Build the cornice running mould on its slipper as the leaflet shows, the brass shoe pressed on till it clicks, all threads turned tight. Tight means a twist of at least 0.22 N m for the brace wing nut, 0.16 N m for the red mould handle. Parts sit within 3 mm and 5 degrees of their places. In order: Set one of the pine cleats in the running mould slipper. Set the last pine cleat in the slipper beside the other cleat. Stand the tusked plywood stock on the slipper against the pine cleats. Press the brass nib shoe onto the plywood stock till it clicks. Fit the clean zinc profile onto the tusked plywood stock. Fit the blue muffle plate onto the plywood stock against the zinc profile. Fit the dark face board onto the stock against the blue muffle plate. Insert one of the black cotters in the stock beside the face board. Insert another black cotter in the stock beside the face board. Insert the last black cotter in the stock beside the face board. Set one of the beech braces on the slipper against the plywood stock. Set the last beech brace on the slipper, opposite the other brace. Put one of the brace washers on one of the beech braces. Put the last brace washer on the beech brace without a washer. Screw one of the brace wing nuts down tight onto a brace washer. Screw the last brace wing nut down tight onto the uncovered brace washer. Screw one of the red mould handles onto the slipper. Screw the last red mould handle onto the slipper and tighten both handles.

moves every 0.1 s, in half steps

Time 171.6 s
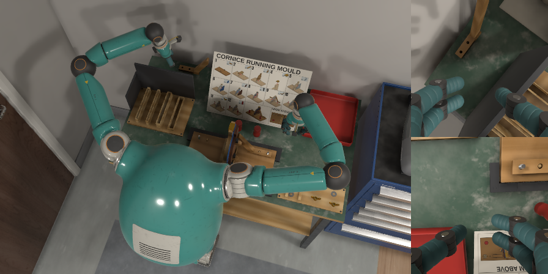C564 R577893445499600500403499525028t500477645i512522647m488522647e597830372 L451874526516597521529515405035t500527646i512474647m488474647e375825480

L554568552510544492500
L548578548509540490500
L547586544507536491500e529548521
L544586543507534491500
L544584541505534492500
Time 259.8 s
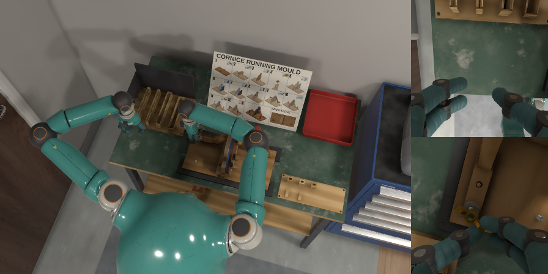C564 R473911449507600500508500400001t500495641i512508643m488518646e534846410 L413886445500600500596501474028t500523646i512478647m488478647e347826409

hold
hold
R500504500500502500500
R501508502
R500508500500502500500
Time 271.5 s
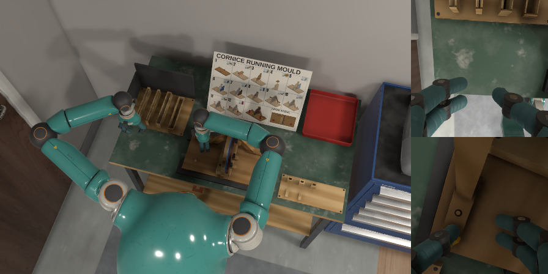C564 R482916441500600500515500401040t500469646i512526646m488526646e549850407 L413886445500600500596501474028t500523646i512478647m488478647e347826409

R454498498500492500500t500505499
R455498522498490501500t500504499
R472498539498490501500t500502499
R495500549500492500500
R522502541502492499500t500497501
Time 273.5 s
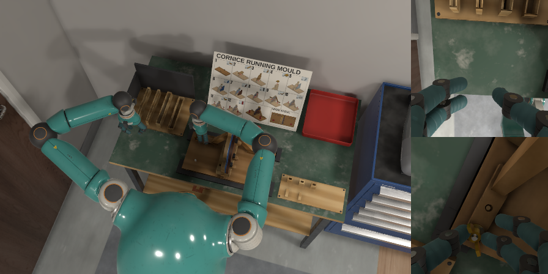C564 R480916450500600499526499403020t500480644i512526646m488509647e542851409 L413886445500600500596501474028t500523646i512478647m488478647e347826409

Rt500488498
Rt500489500
R500500500500504500500t500499501
R497500499500520500500t500504502
R492500497500538500500t500506501e496494500
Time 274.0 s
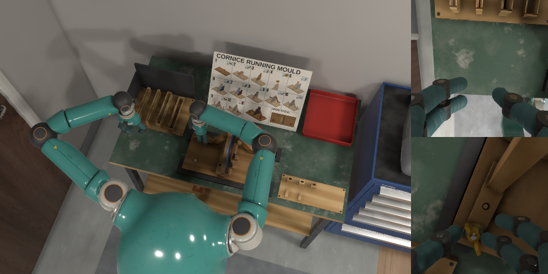C564 R479916450500600499516499401027t500473645i512526646m488509647e542851409 L413886445500600500596501474028t500523646i512478647m488478647e347826409

R490500495500562500500t500504501
R492500497500580500500
R494502496500588500500
R492500497500588500500e494494502
R491502499500588500500t500503500m500498499
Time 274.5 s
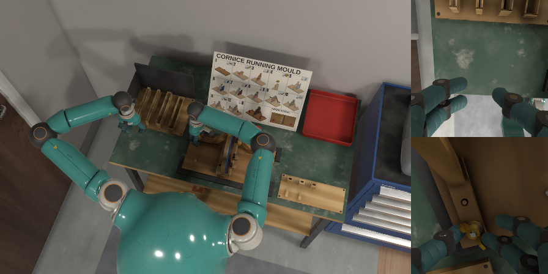C564 R477916449500600499444500417026t500474646i512526646m488510647e541850409 L413886445500600500596501474028t500523646i512478647m488478647e347826409

R492500501500588500500t500504499m500496498
R492500501500590500500t500505499m500495497
R493502503500590500500t500507498m500493496e492496501
R493500503500590500500t500508498m500492496e492494501
R493500505500588500500t500509497m500490496e492498501
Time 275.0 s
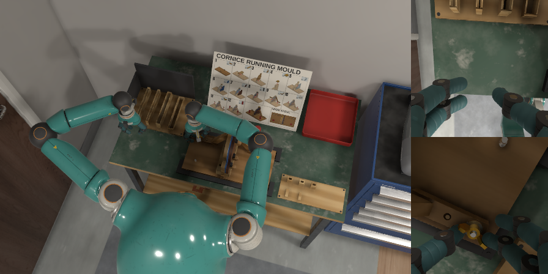C564 R475916450500600499401500484026t500475646i512526646m488510647e539849410 L413886445500600500596501474028t500523646i512478647m488478647e347826409

R495500504500578500500e494500502
R495500504500564500500
R495500504501554502500t500503499m500496499
R497500503501546502500t500504499m500494499
R499500503500528500500t500507499m500492499
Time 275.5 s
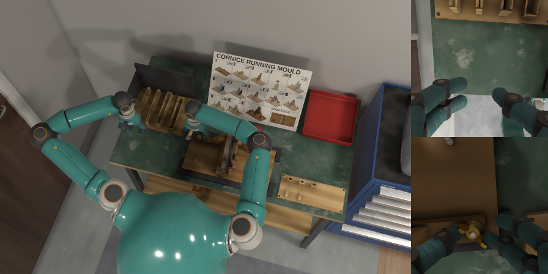C564 R475916451500600499406500533029t500473646i512526646m488511648e538850410 L413886445500600500596501474028t500523646i512478647m488478647e347826409

R498500501t500510499m500489498
Rt500514498m500487496
Rt500517496m500486494
R500502500500502500500
R499502498500490500500
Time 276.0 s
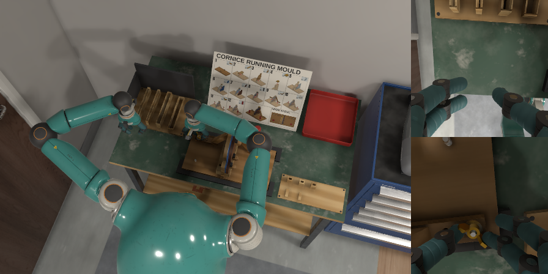C564 R475916451500600499405501532026t500474647i512526646m488510648e537850410 L413886445500600500596501474028t500523646i512478647m488478647e347826409

R499496498500476500500
R499480496501472502500
R497458497501476502500t500500498m500498498
R497426499500484500500m500497497e497456499
R499408498t500495498e500442494
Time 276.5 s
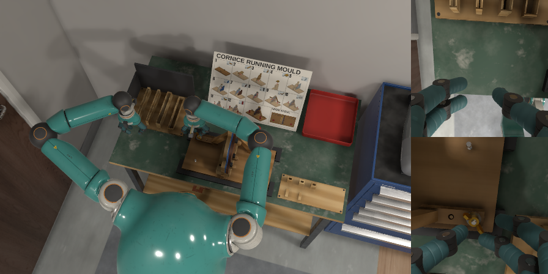C564 R475905450500600499401500512021t500477645i512526646m488506645e538845410 L413886445500600501596501474028t500523646i512478647m488478647e347826409

R500402500500498500500t500497500m500502500
R501400502t500499501m500502501
R500400500500500500500
R500398500t500501501m500501501
R500402500e486448491
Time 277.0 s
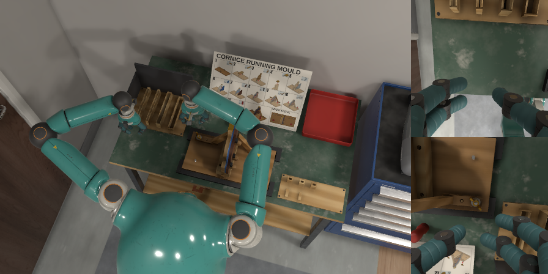C564 R475878450500600500401500512024t500476645i512526646m488508646e536831408 L413886445500600500596501474028t500523646i512478647m488478647e347826409

R500410500e483448489
R500428500
R500448500
R500474500
hold
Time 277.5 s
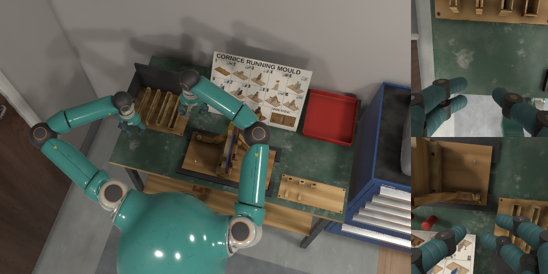C564 R475863450500600500401500512024t500476645i512526646m488508646e533822406 L413886445500600500596501474028t500523646i512478647m488478647e347826409

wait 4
R500502500
hold
hold
hold
B501498500
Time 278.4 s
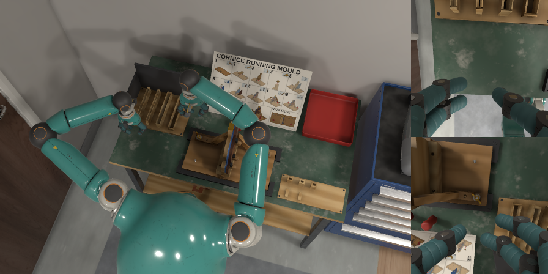C564 R475864450500600500401500512024t500476645i512526646m488508646e533822406 L413886445500600500596501474028t500523646i512478647m488478647e347826409

B502493500
B503486500
B505479500
B507473499
B508469499
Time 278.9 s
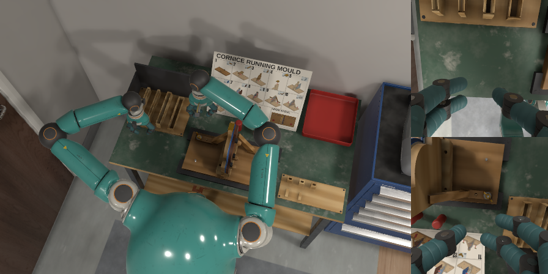C564 R485864450500600500401500512024t500476645i512526646m488508646e542822406 L424886445500600500596500474028t500523646i512478647m488478647e356826409

B508467500
B507467500
B507469500
B506473499
B505479499
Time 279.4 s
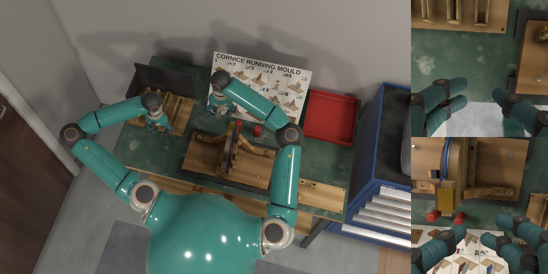C564 R503864449500600500401500513024t500476645i512526646m488508646e559822405 L441886444499600500596501473028t500523646i512478647m488478647e373826408

B504485500
B502492500
hold
hold
hold
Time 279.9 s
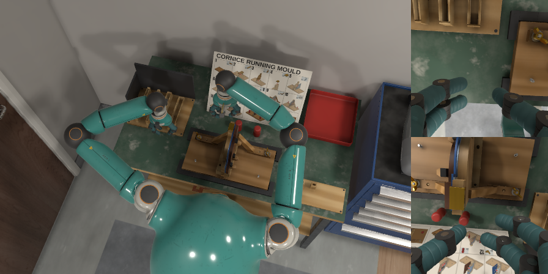C564 R505864449500600500401500513024t500476645i512526646m488508646e564822405 L444886444500600500596501473028t500523646i512478647m488478647e378826408

hold
hold
hold
hold
R519502505500486500500t500498500i500499500m500517500
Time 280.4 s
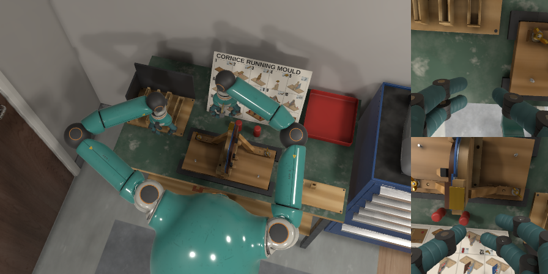C564 R506864449500600500401500511024t500476645i512526646m488508646e564822405 L444886444500600500596500473028t500523646i512478647m488478647e378826408

R541504512500468500500t500496500i500501500m500519500
R560506518500454500500t500496500
R570506520500444500500
R577506522500440500500
R577510522500440500500
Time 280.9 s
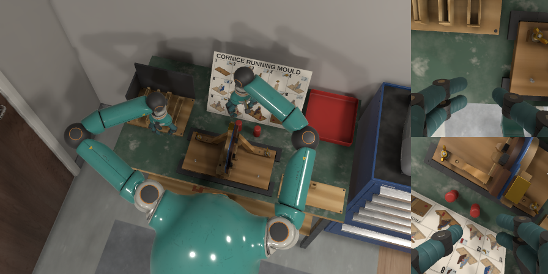C564 R524865454500600500406500465037t500472645i512527646m488527646e574826403 L444886444500600500596500473028t500523646i512478647m488478647e378826408

R573524521500442500500e540516493
R564544521500448500500e539520491
R546570514500462500500e538538494
R531588509502474499500
R524598508501480497500
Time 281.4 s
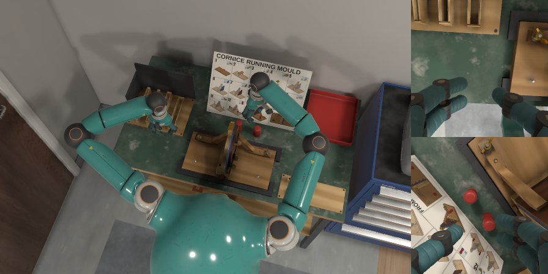C564 R537882459500600500426500433038t500472645i512527646m488527646e585835402 L444886444500600500596501473028t500523646i512478647m488478647e378826408

R522596507499484498500
R519596505500484500500
R519590505500484500500e516542496
R517572504500488500500
R512550504500492500500
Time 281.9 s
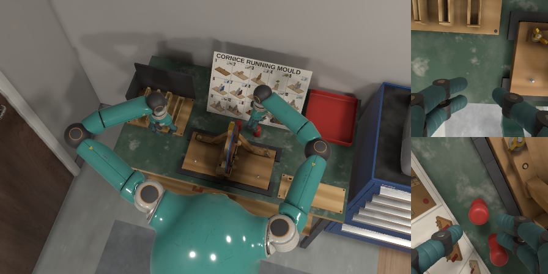C564 R542905460500600499435499424038t500472645i512527646m488527646e589847401 L444886444500600501596501473028t500523646i512478647m488478647e378826408

R505526502
R500508500
hold
hold
R500512500501498502500
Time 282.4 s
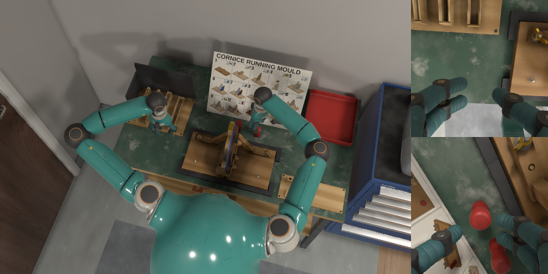C564 R542907460500600499436499423038t500472645i512527646m488527646e589849401 L444886444500600500596501473028t500523646i512478647m488478647e378826408

R500526500
R500538500
R498538501
R500534500
R500524500
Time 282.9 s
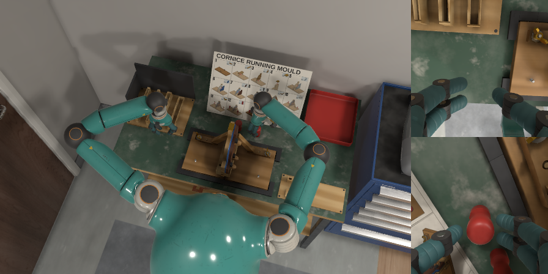C564 R542916460499600500437499422038t500472645i512527646m488527646e589854401 L444886444500600500596501473028t500523646i512478647m488478647e378826408

R500514500
hold
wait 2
Rt500505500i500495500m500495500
hold
Rt500505500
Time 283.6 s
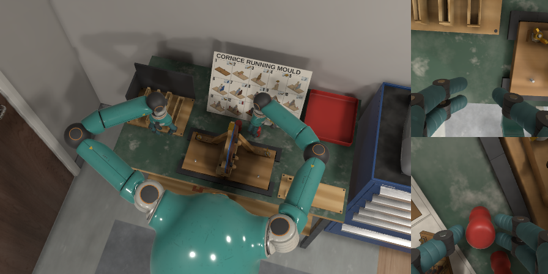C564 R542917460499600500437499422031t500475645i512524646m488524646e589855401 L444886444500600500596501473028t500523646i512478647m488478647e378826408

Rt500505500i500495500m500495500
Rt500505500i500495500m500495500
Rt500501500i500499500m500500501
Rt500505498i500497499m500497499
Rt500510496i500493498m500494498
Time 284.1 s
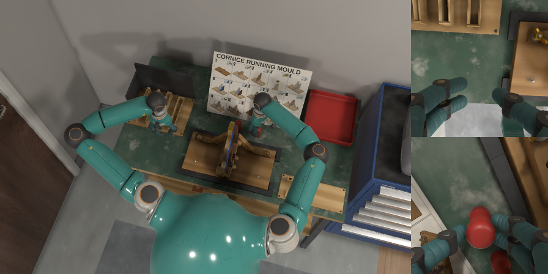C564 R542917460499600500437499422026t500478646i512521647m488521647e589855401 L444886444500600500596501473028t500523646i512478647m488478647e378826408

Rt500513495i500490497m500491497
Rm500491497
Rt500513496i500489497m500490497
hold
hold
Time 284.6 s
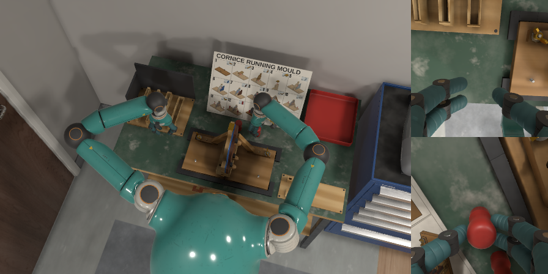C564 R542917460499600500437499422023t500480645i512521647m488520646e589855401 L444886444500600500596501473028t500523646i512478647m488478647e378826408

R500492500
R500484500
R500474500
R500468500
R500470500
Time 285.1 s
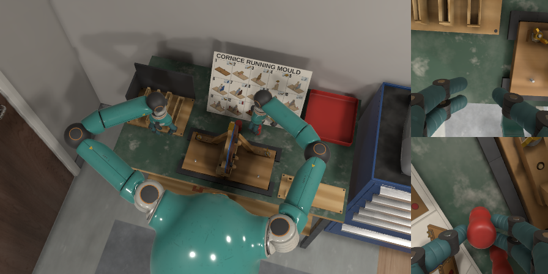C564 R542912460499600500437499422023t500480645i512521647m488520646e589852401 L444886444500600500596501473028t500523646i512478647m488478647e378826408

R500480500
R500492500
hold
hold
R500486477500490500500e516484492
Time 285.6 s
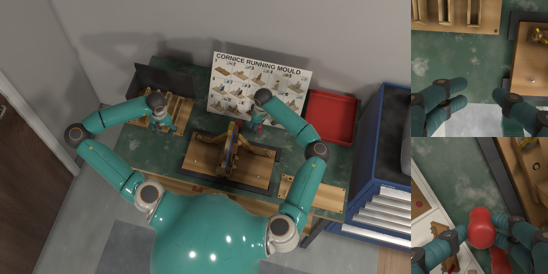C564 R542910460499600499438499422023t500480645i512521647m488520646e589851401 L444886444500600500596501473028t500523646i512478647m488478647e378826408

R499470453500478500500
R499452432500468500500
R497448415498462501500
R498460406497458499500
R499480402497456499500
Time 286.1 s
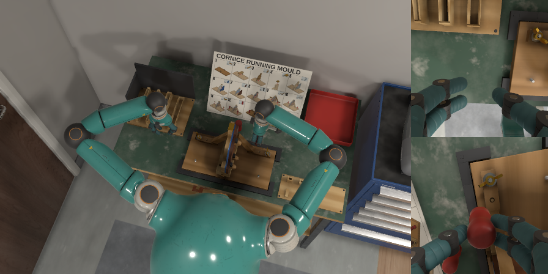C564 R542899438500600499467499406023t500480645i512521647m488520646e600845394 L444886444500600500596500473028t500523646i512478647m488478647e378826408

R499504397497454499500e544494464
R498522396496454500500
R497528398496454500500
R497528409496458501500
R498522428498468501500
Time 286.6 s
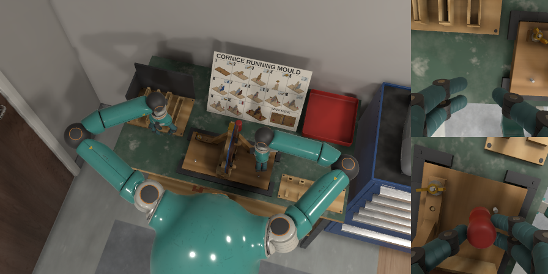C564 R541904412500600498507498400023t500480645i512521647m488520646e610846385 L444886444500600500596500473028t500523646i512478647m488478647e378826408

R500518449497478499500
R499510475497488499500
hold
hold
R502506499
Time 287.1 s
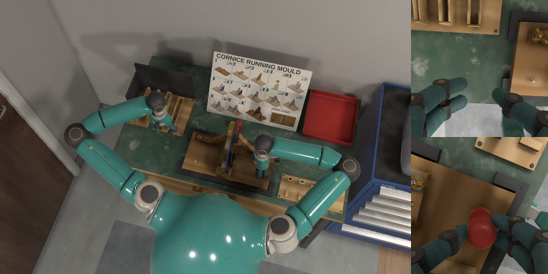C564 R541906407501600497514497401023t500480645i512521647m488520646e612847384 L444886444500600500596501473028t500523646i512478647m488478647e378826408

R501510497
R501510497
R500506500
R500508500
R500510500
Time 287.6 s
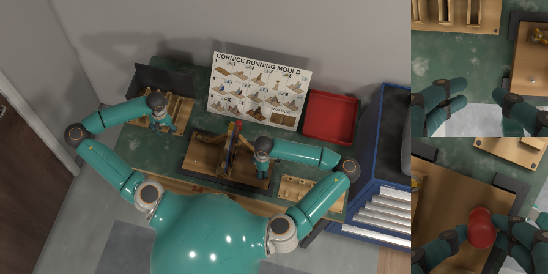C564 R541909407501600497514497401023t500480645i512521647m488520646e612849384 L444886444500600500596501473028t500523646i512478647m488478647e378826408

R500512500
R500510500
R500508500
R500506500
R501502497498500501500
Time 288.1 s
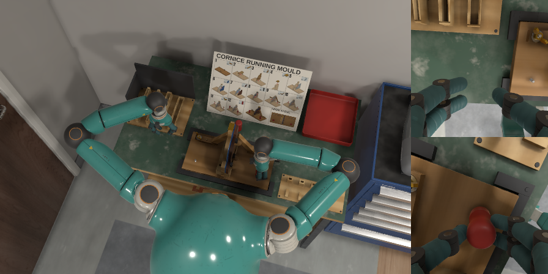C564 R541911407501600497514497401023t500480645i512520647m488520646e612850384 L444886444500600500596501473028t500523646i512478647m488478647e378826408

R501502497
hold
hold
R504502499500516500500
R506504498500534500500
R506504498500554500500e504494494
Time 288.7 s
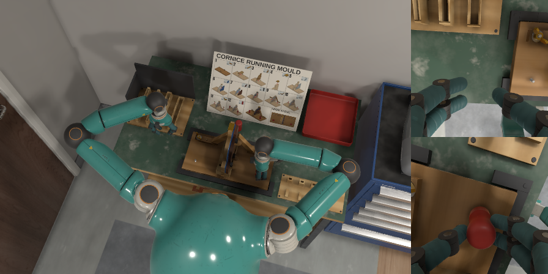C564 R541911407500600497503497400023t500480645i512520647m488520646e613850383 L444886444500600500596500473028t500523646i512478647m488478647e378826408

R506504498500574500500
R506504498499590498500
R506504498497602499500
R505504496498608501500
R505504496500610500500e509496490
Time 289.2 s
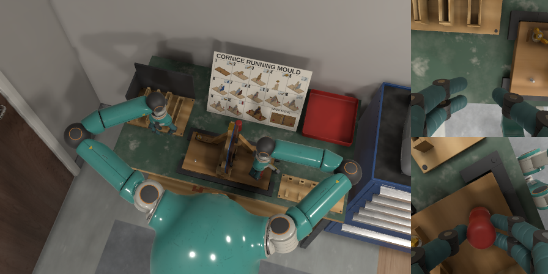C564 R542911407498600497428496431023t500480645i512520647m488520646e614850382 L444886444500600500596500473028t500523646i512478647m488478647e378826408

R505504496499610498500
R505504496497608499500
R503504497498608501500t500512496i500489496
R503504497500610500500
R503504497499608498500e500494500
